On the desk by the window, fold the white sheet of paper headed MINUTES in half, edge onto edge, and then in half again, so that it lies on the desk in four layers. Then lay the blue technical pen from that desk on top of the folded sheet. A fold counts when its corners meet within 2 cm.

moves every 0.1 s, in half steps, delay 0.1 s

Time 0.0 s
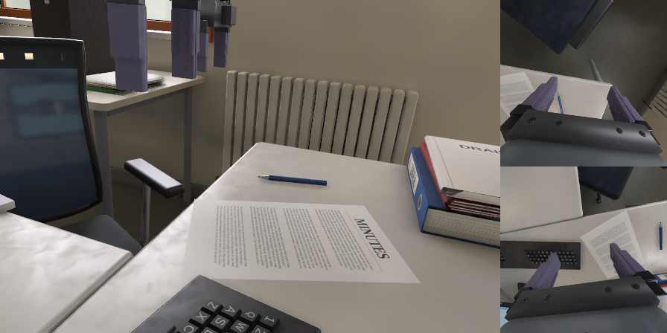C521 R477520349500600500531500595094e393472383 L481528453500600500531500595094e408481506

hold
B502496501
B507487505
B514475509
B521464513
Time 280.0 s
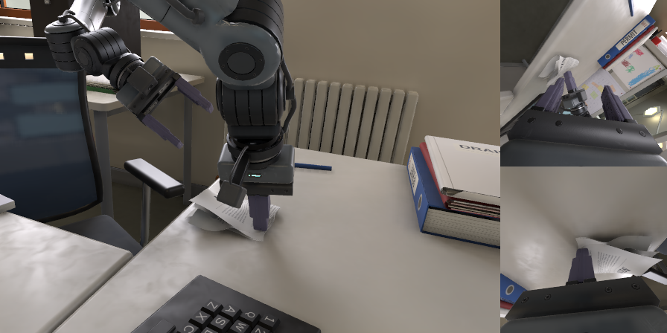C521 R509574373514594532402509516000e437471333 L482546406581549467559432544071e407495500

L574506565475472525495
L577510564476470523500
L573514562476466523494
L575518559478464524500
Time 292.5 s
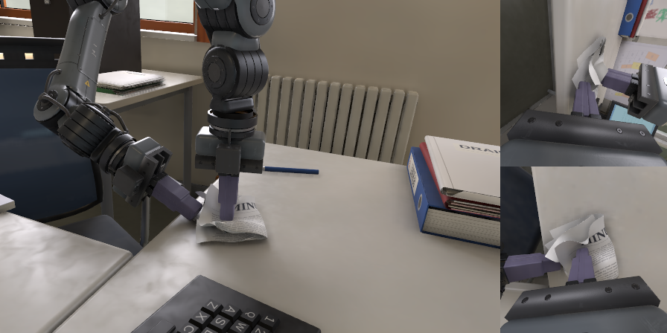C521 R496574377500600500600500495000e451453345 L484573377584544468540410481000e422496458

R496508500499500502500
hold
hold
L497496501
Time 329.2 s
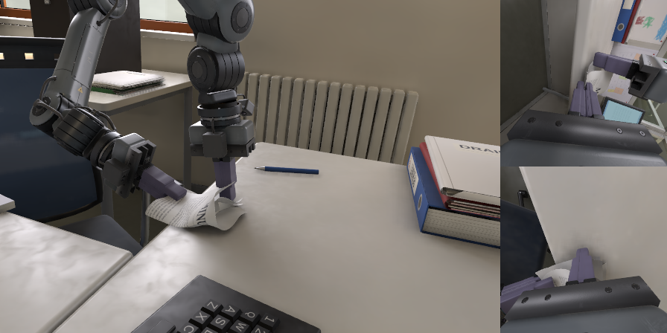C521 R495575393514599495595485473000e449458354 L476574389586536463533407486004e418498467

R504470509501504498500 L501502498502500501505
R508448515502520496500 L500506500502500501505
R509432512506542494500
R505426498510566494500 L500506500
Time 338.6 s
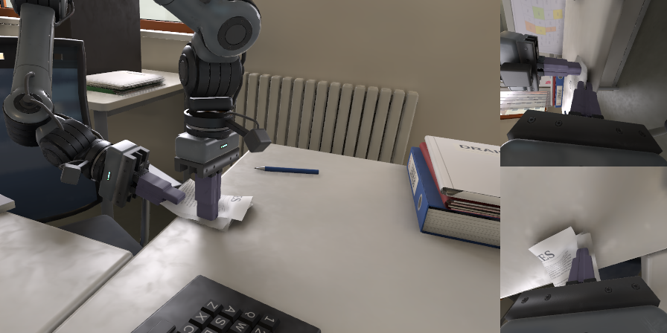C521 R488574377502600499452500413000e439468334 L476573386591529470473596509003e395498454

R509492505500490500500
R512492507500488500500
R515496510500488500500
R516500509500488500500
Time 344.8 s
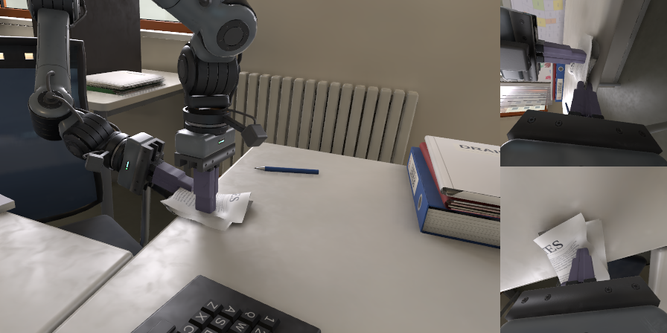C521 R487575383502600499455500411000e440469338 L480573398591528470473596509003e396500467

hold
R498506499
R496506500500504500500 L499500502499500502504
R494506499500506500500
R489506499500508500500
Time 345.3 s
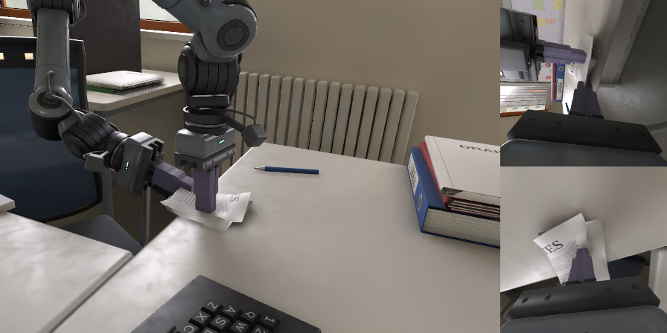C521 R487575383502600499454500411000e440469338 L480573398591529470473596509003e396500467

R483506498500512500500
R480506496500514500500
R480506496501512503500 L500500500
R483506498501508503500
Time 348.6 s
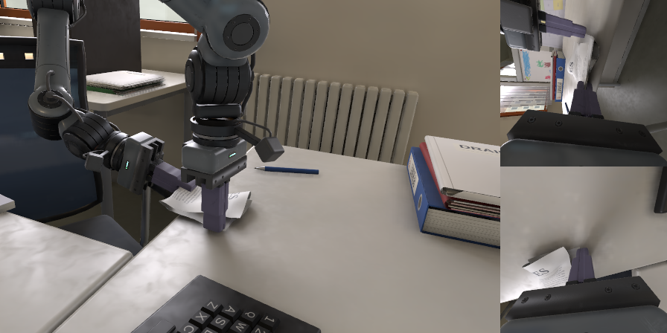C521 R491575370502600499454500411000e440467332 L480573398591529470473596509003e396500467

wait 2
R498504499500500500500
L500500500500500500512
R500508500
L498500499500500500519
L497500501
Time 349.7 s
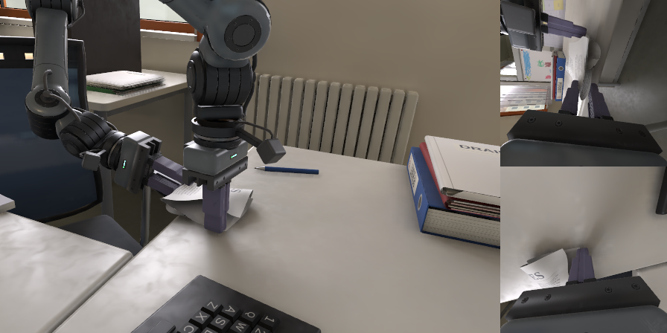C521 R492575370501600500455501411000e440467332 L478573399591529470473596508022e394500468

L468484505501500503495
L471476503503500506496
L480470496504500509488e492498536
L491466488505500512500
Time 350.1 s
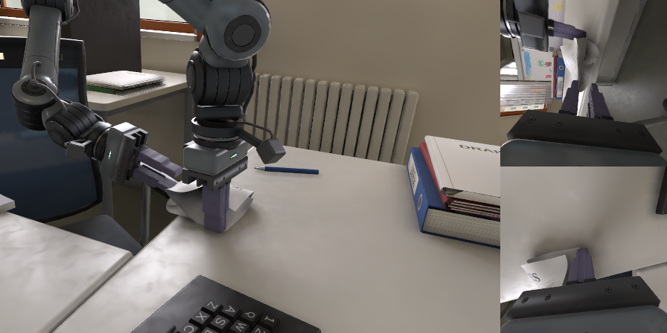C521 R492575370501600500455501411000e440467332 L471569400590531470470595510017e390500474

L504466480504500514483
L512472474504500514500
L518482471504500514500
L522492471503498511500
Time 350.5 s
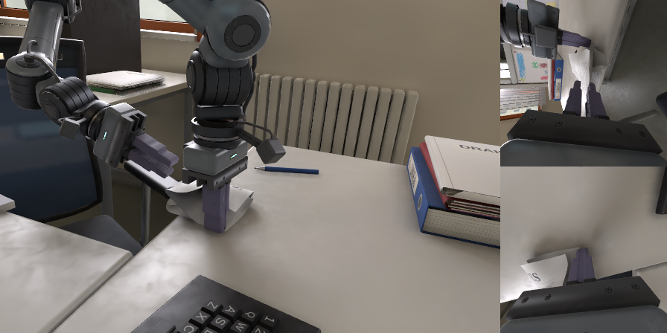C521 R492575370501600500455501411000e440467332 L471562396587541472461591513006e390500478

L527500471502498508500
L531504469502496505500
L531506471502496505500
L529508475502496505500
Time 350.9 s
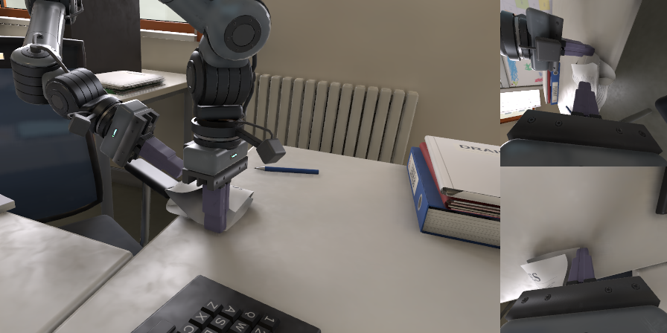C521 R492575370501600500454501411000e440467332 L477562389584547474455588514000e393500471

L528516481
L526526482501498503500
L521532486
L517532489
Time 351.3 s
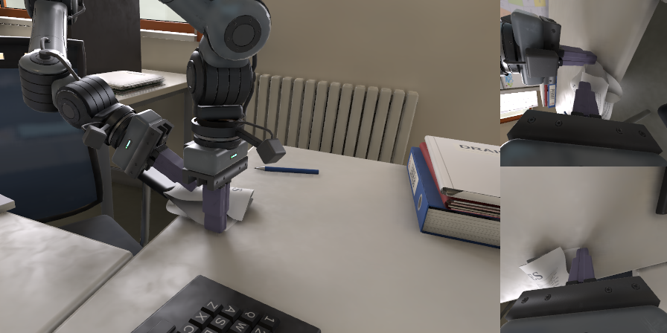C521 R492575370502600500455501411000e440467332 L484566384584550477452587513000e397500462

L511530492e520496475
L506524497500498500500e517496482
L503516499e508498489
Le502498496
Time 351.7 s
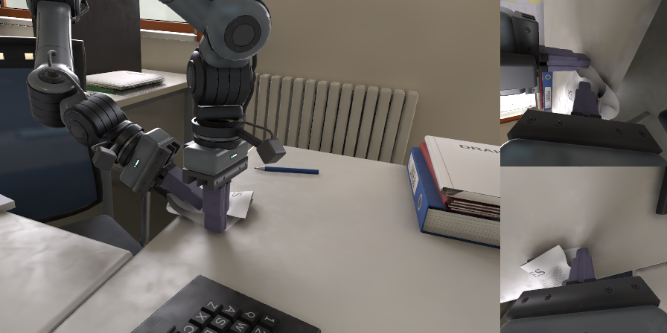C521 R492575370501600500455501411000e440467332 L487572382584550477452587513000e402499456

hold
hold
hold
L499504502
L499508502
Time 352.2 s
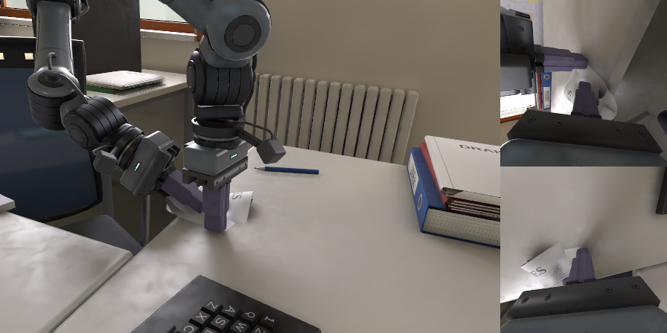C521 R492575370501600500455501411000e440467332 L487573382584550477452587513000e402499455

L497506501500502500500
L494506499501504503500
L489506499501508503500
L485506499499510502500
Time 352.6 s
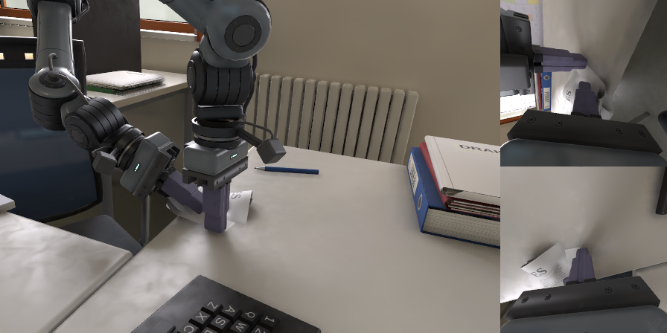C521 R492575370501600500455501411000e440467332 L487573382583550476452587514000e402499456

L482506499499510502500
L480506498501510503500
L482506499502510501500
L482506499500510500500
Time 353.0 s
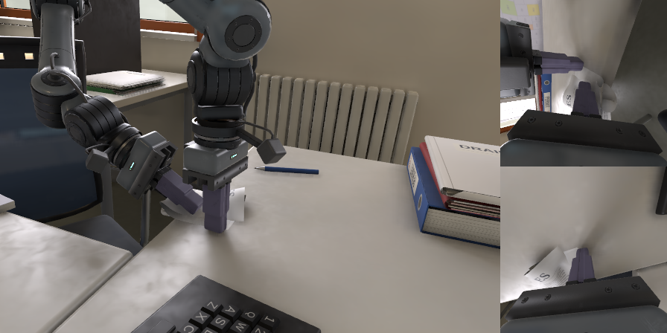C521 R492575370501600500455501411000e440467332 L484573381581550470453587517000e401499460

L484506500499508502500
L486506501
L490506501501502503500
hold
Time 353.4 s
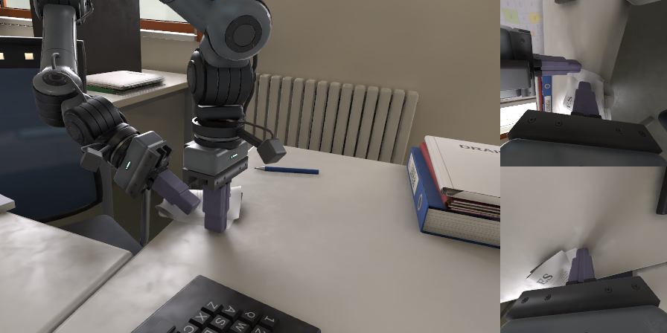C521 R492575370501600500455501411000e440467332 L482573381580549466455587519000e401500463

hold
hold
R496504498499500497500
R496498498497500494500
R498496499496500491500
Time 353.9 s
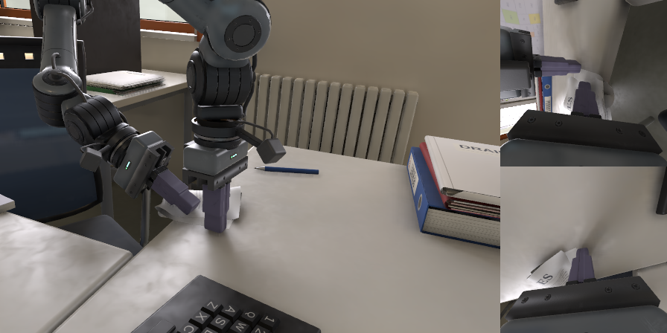C521 R492575370502600500455501411000e440467331 L482573381580549466455587519000e401500463

R501496503495500488500
R503496506493502483500
R506496510494500478500
R504498509495500484500
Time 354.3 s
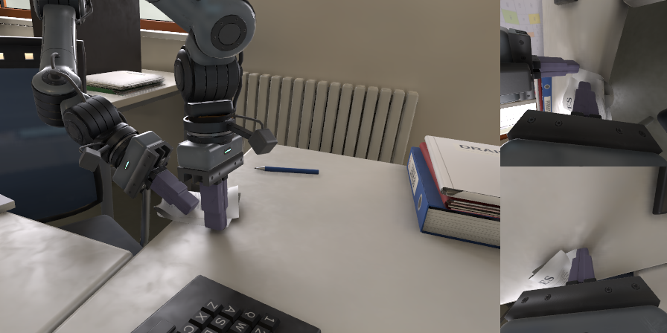C521 R492574370511599496454502411000e438467327 L482573381580549466455587519000e401500463

R503502506498500492500
R502506505
R501510503 L496504503
L497502501
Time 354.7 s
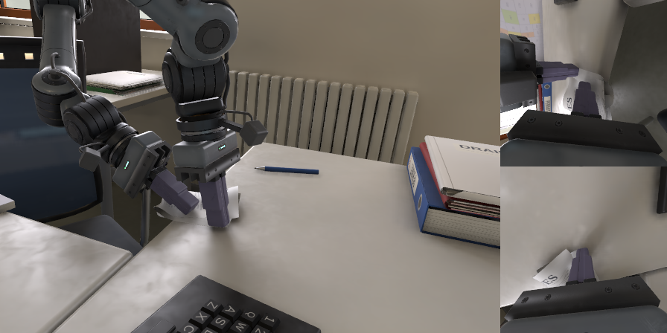C521 R493575372519598494455503411000e437468326 L482573381580549466455587519000e401500463

L500498500501502503500
L496496498501506503500
L495498497500506500500
L494500494500506500500
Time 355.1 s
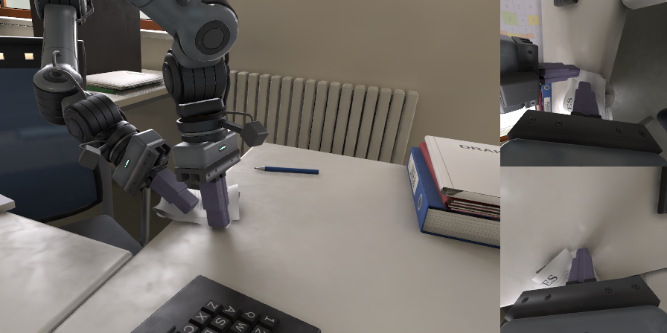C521 R493575372519598494455503411000e437468326 L482572380579550464454586521000e401500465

R498508499 L494502494500506500500
L496506498
L497508501
L497506501
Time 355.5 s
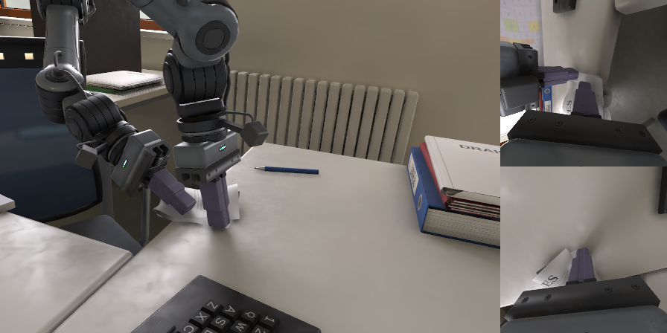C521 R493575372519598494455503411000e437468326 L481573379578550462455587522000e401500466

hold
hold
hold
R500508500499500497500
R501508498
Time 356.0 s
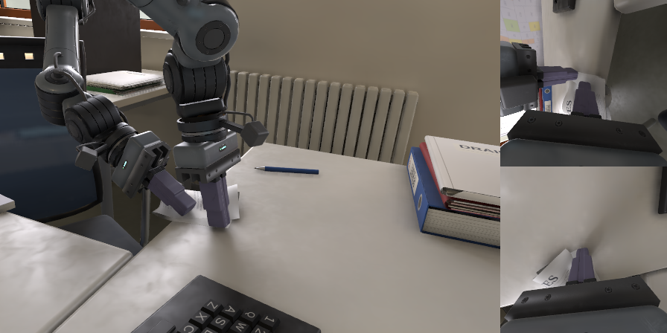C521 R493575372519598494455503411000e437468326 L481573379578549461456587522000e401500466

R505508496497500496500
R508506493498500495500
R509506491498502492500
R511506488498502492500
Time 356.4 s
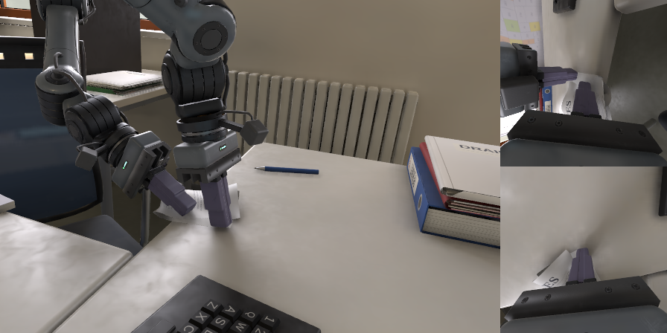C521 R494574372522597493455504411000e437468326 L481573379578549461456587522000e401500465

R511506488497500494500
R512506486497500494500
R511506488497502494500
R508508489
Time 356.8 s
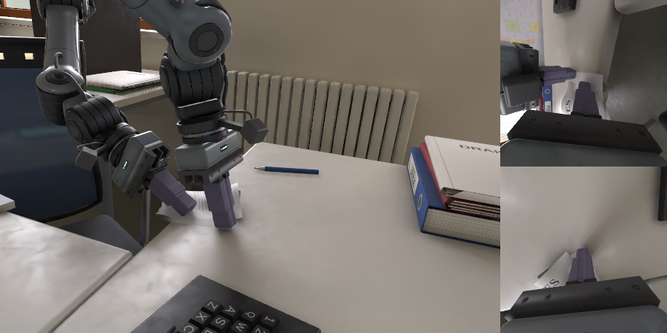C521 R496574371526596492455505411000e437468325 L481573379578549461456587522000e401500465

R507508490497500496500
hold
hold
L494496503
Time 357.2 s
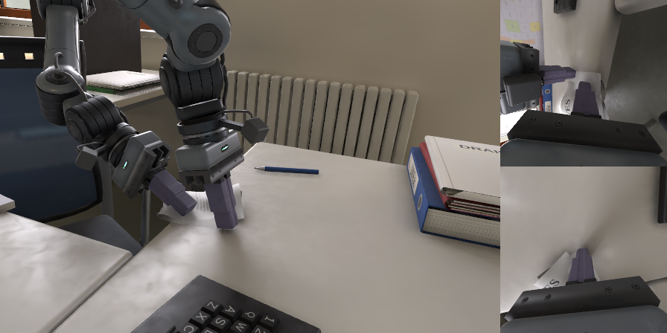C521 R496574371527596492456505411000e437468325 L481573379578549461456587522000e401500465

L493484505
L496472507
L501468512500498500500e500500525
R503506495499500497500 L506470523500494500500
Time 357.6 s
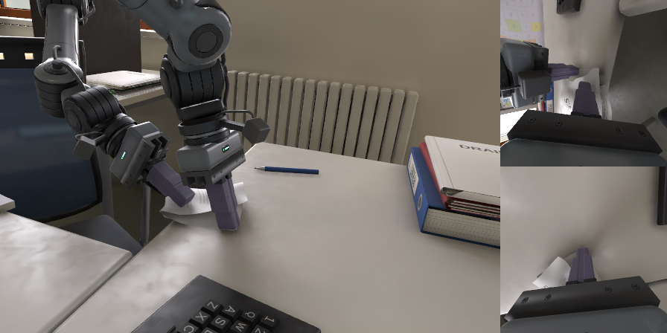C521 R497574370528596491455505411000e437468325 L480569380578550462455587522000e400500468

R507506495501500494500 L511476533500492500500
R514506496503500490500 L518488535500494500500
R517504498504500488500 L524498531500494500500
R520504497505498487500 L526502523500494500500
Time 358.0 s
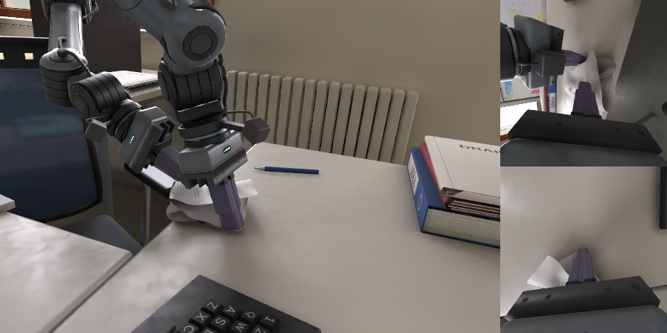C521 R499574370533594493456509411000e436468323 L483565387579550465454586520000e400500474

R522504498506498485500 L522502514
R520504497508498486500 L510502507
R519504499508498489500
R514504499507498492500
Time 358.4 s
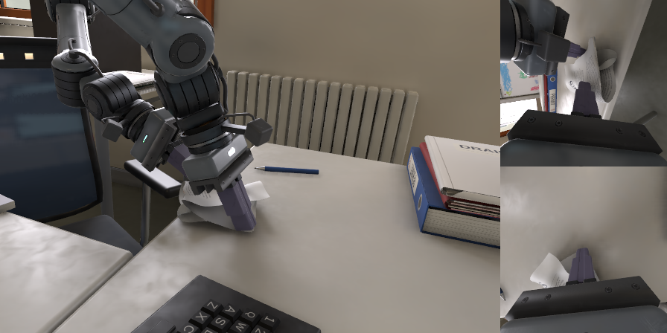C521 R504574370542591498458517411000e435467320 L487565390580550467454587519000e401500475

R513504498506498494500 L500500500
hold
R501504498501500498500
hold
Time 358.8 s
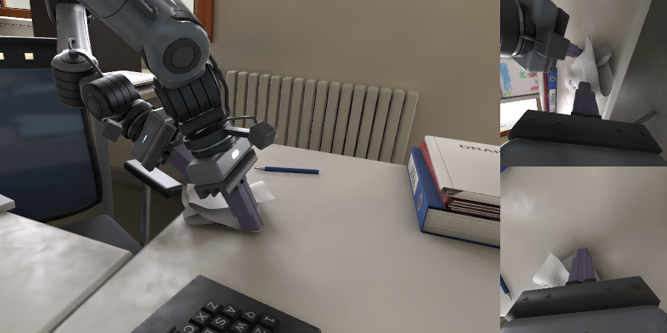C521 R506574370545589501460522411000e435467319 L487565390580550467454587519000e401500475

hold
L496504498500494500500
L490508497500490500500
L485514494500486500500
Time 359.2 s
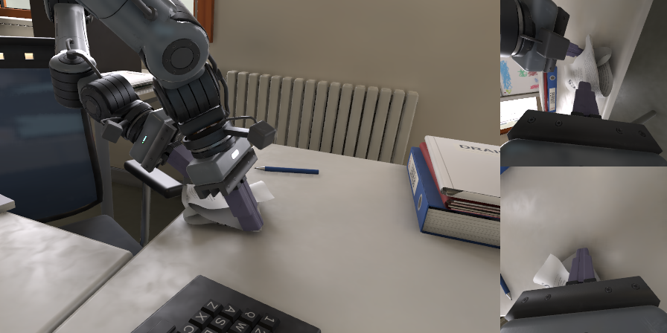C521 R506574370545589501460522411000e434467319 L486566390581550469453587518000e401500474

L486520497500482500500
L488524496500484500500
L492528498500488500500
L496524500500492500500
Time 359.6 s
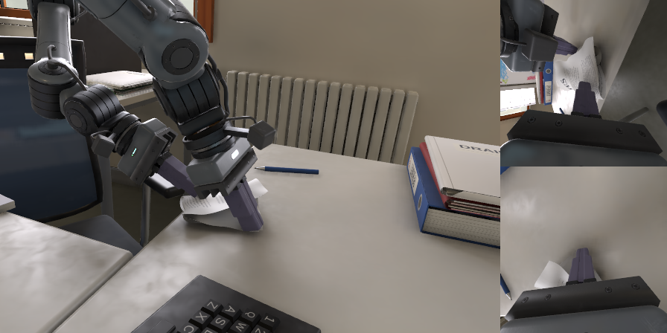C521 R506574370546589501460522411000e435467319 L484570389584550479451587512000e397500464

L498518499500494500500
R497496496504502502500
R497486494507502504500
R497476494508506507500
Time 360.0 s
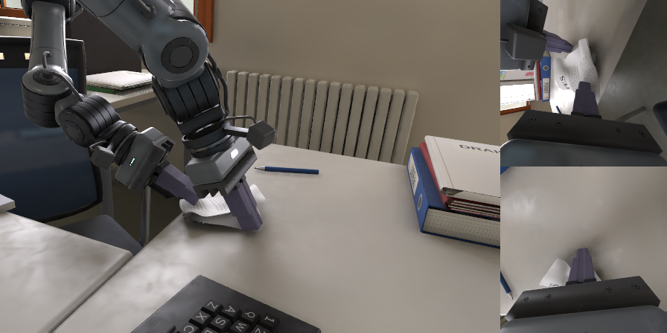C521 R505573369545589503459523412000e434467318 L483573389585550482451587510000e397499459

R493470492509510509510
R486468488511516513509
R481466485511522517518
R476470489512528520500
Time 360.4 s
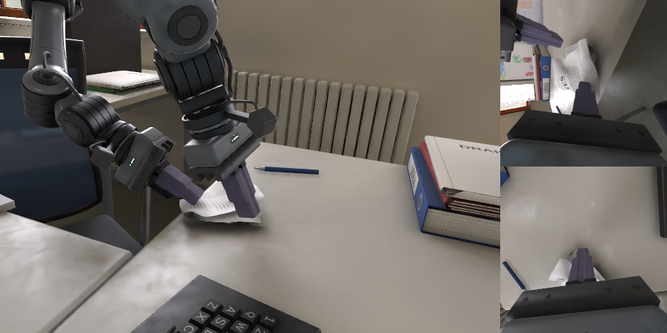C521 R503566367538592505449526418002e433465313 L483573389585550482451587510000e397499459

R474474493512530520520
R472480496507532520500
R474486502505534521531
R471490507502536522500
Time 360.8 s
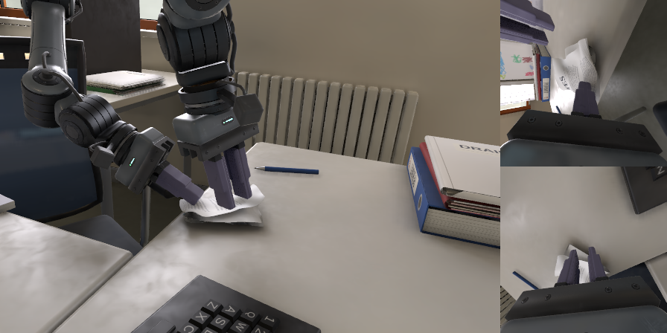C521 R498561366525597505427522435028e432464311 L483573389585550482451587510000e397499459

R467494507500538521507
R466498509501538519500
R467504511499536518500
R472512514499532515500
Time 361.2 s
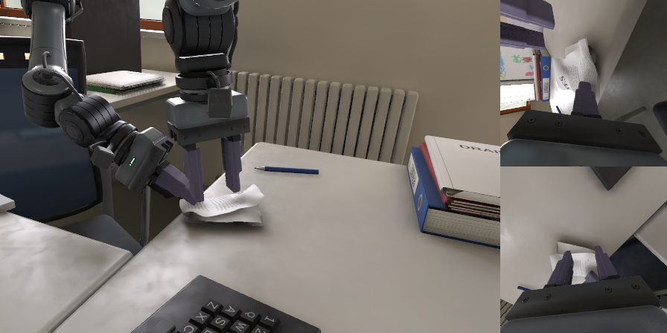C521 R491559367511599501410511459042e433467316 L483573389585550482451587510000e397499459

R476518519501528512500
R481518519500522509500
R488514514501516507500
R493508510500508504500
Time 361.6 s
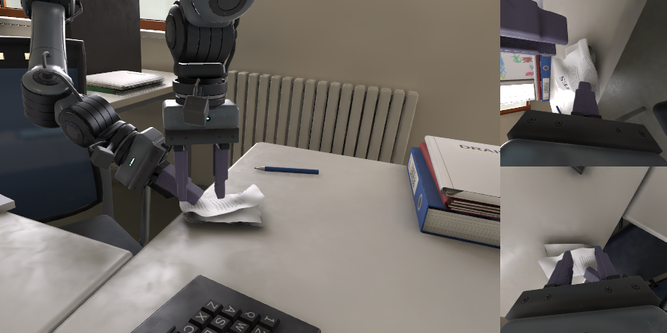C521 R486563371503600499403503477042e434470322 L483573389585550482451587510000e397499459

hold
R499500502500500500500
R500500500
hold
R494502499
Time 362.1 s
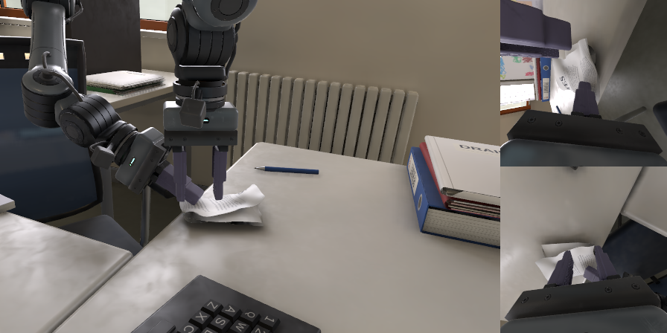C521 R485564372501600499402501479042e434471324 L483573389585550482451587510000e397499459

R487504500500500500503
R483510498
R485514499
R490520497
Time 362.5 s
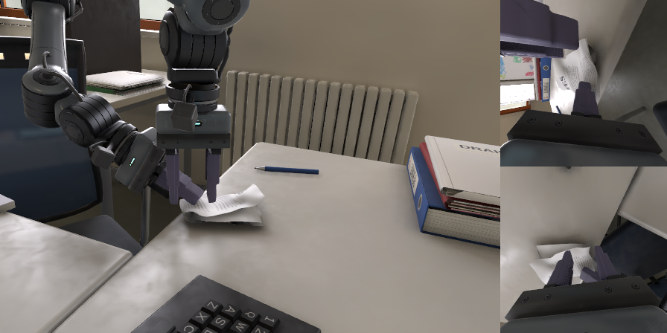C521 R483565371501600499402501479042e432471323 L483573389585550482451587510000e397499459

R496526500500500500503
R497528501
R497526501
R498520499
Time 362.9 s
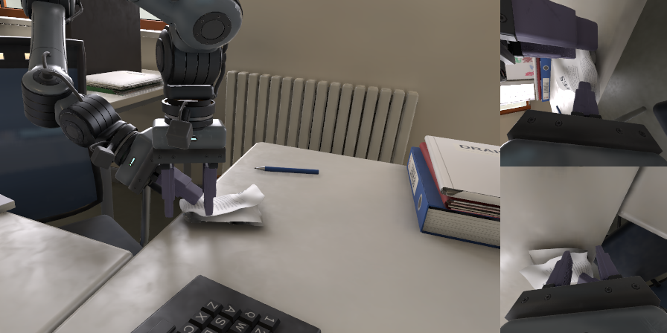C521 R482570371501600499402501479045e431473324 L483573389585550482451587510000e397499459

R500514500
hold
hold
hold
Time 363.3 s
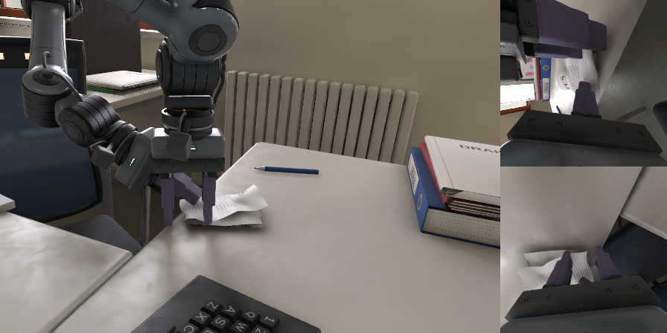C521 R482573371501600499402501479045e431474325 L483573389585550482452587510000e397499459

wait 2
R504502502500500500492
R506504501500500500485
R507504504
R505504503
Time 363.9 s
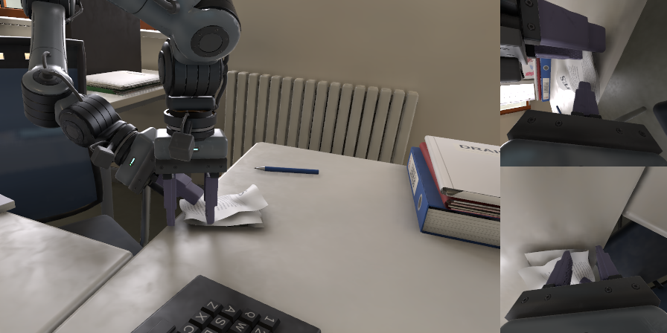C521 R483573372501600499402501479045e431474325 L483573389585549482452587510000e397499459

R504502502
R500502500500500500495
hold
R496502500500500500492
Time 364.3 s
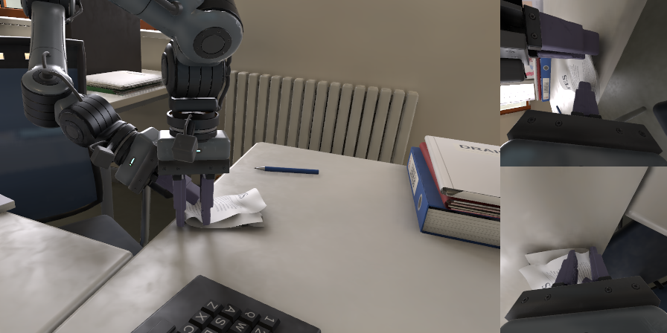C521 R483574372501600499402501479026e432474326 L483573389585549482452587510000e397499459

R494502499
R491502500500500500495
R491500500
R492502498
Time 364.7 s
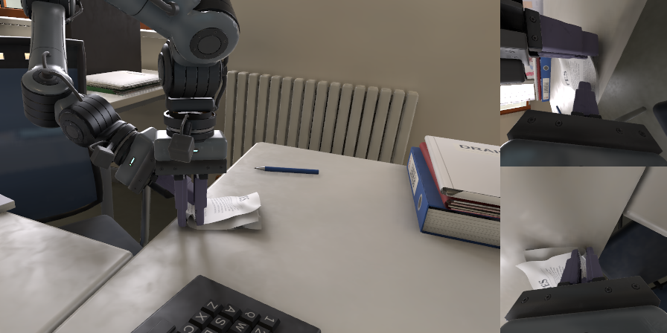C521 R482574372502600499402502479014e431474326 L483573389585550482452587510000e397499459

hold
hold
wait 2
R496500500500500500493
R496500500500500500493
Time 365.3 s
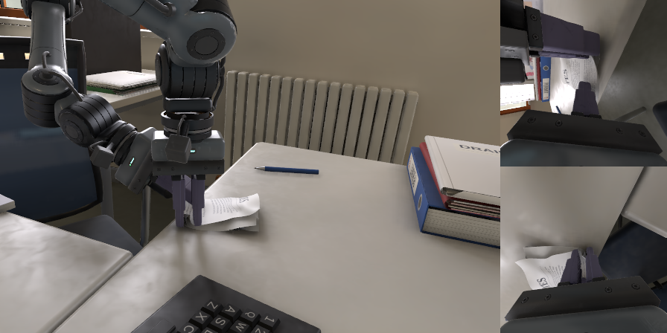C521 R482574372502600499402502479014e431474325 L483573389585550481451587510000e397499459

R494502499500500500493
hold
R496502498499500502495
hold
